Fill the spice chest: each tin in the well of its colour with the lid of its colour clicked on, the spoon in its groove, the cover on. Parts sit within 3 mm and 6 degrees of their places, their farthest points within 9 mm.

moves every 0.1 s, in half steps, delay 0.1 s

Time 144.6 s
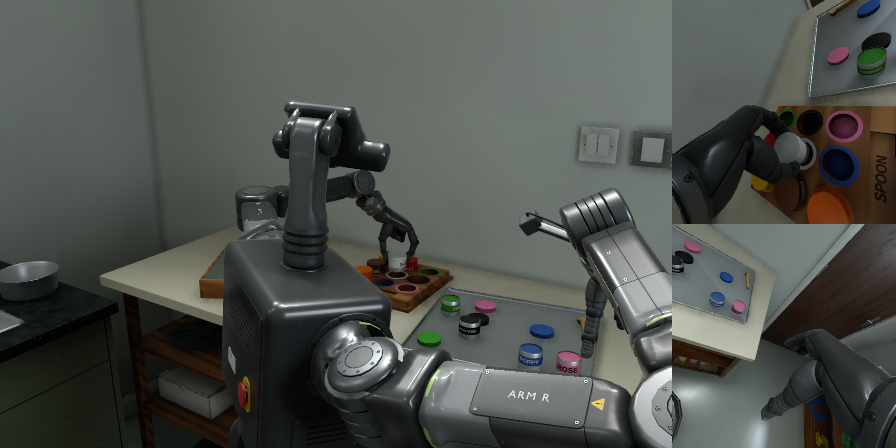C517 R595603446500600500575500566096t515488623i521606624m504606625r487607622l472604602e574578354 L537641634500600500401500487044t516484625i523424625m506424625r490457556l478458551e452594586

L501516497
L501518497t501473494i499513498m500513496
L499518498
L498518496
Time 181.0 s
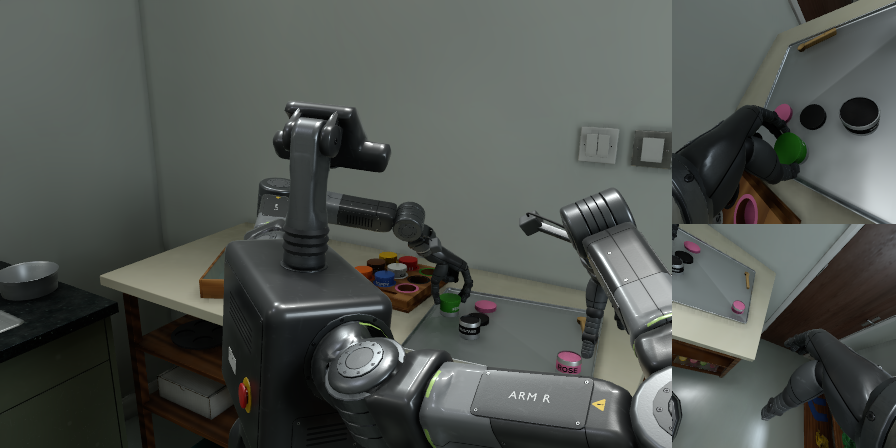C517 R595603446500600500575500566096t515488623i521606624m504606625r487607622l472604602e574578354 L565650584500600500404500471046t515485625i524423626m506424626r490460566l479461559e464590588

L500494500t501477495i499512498m500512497r500500497
L500484500r500500497l501499497
L499468498
L499454498r500500497l500500498
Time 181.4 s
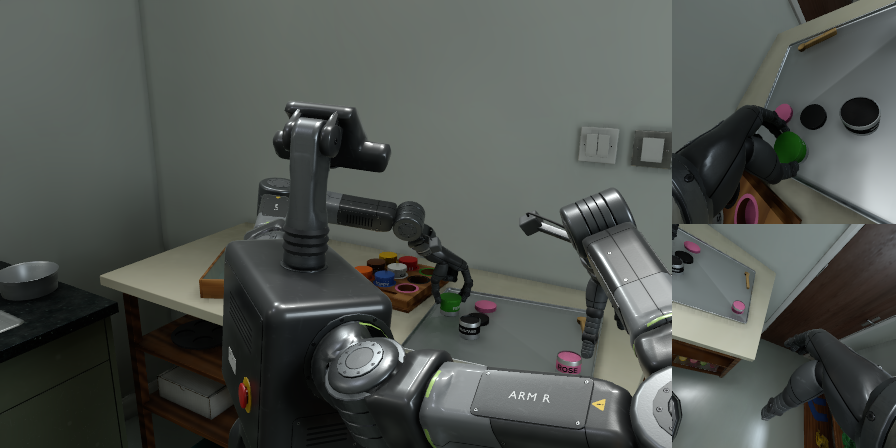C517 R595603446500600500575500566096t515488623i521606624m504606625r487607622l472604602e574578354 L565649584500600500404500471044t515483624i524423625m506424625r490460562l479461556e464590588

L499446498l500500498
L499456498r500499497l500500498
L499468498
L499482498
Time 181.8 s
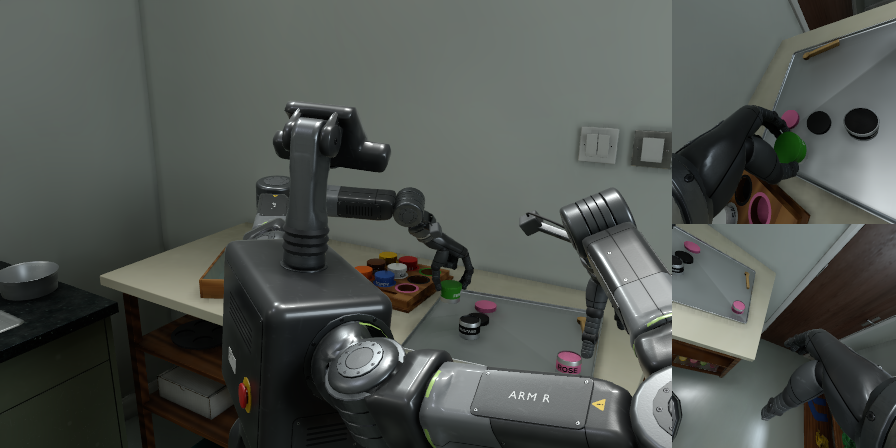C517 R595603446500600500575500566096t515488623i521606624m504606625r487607622l472604602e574578354 L565640584500600500404500471044t515483624i524423625m506424625r490460559l479460553e463589588

L499488498r499499498l500499499
hold
L499496498
hold
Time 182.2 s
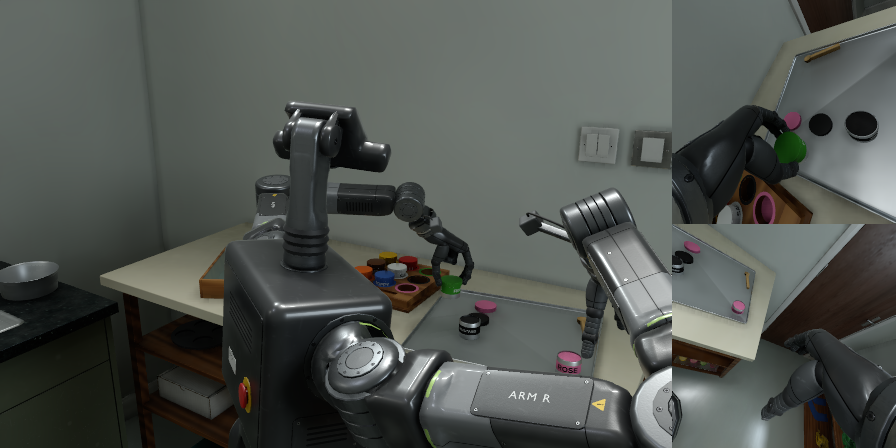C517 R595603446500600500575500566096t515488623i521606624m504606625r487607622l472604602e574578354 L564638584500600500404500471044t515483624i524423625m506424625r490458557l479459552e463588587

Lr500499499l500499499
hold
L498492501t502475494i498514497m499514496
L499480507t502474494r500499500
L497474529e495492498
L494478563e493494499
L490488595e491500499
